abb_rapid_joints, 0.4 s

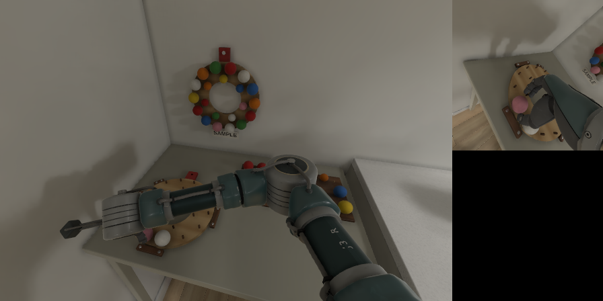R joints 83 5 -94 101 44 -86 90, 484 177 60, 1 0 -100, 99 17 1, 47, tips 15 15 125, 24 78 126, 6 77 126, -10 40 61, -21 40 55. Torso joints 670. Base. Head -7 36. Camera 141 -12 558, 81 -11 -58, -13 -99 0
MoveAbsJ [82.7,4.8,-94.1,101.1,44.3,-85.8,89.6], vmax, fine, tool0;
g_MoveTo 47.2;
Set_thumb [14.8,15.2,124.7];
Set_index [23.5,77.6,125.9];
Set_middle [5.7,77.1,125.7];
Set_ring [-10.0,40.4,60.5];
Set_little [-21.4,39.7,55.5];
Set_torso [670.4];
Set_base [0.0,0.0,0.0];
Set_head [-7.4,35.5];

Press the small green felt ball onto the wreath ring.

MoveAbsJ [86.9,14.5,-91.5,109.8,49.1,-88.3,89.7], vmax, fine, tool0;
g_MoveTo 41.7;
Set_thumb [14.7,18.1,124.7];
Set_index [23.4,75.0,125.8];
Set_middle [6.7,74.9,125.6];
Set_ring [-10.0,40.2,65.4];
Set_little [-21.5,39.6,58.0];
Set_torso [666.1];
Set_base [-0.1,0.1,0.0];
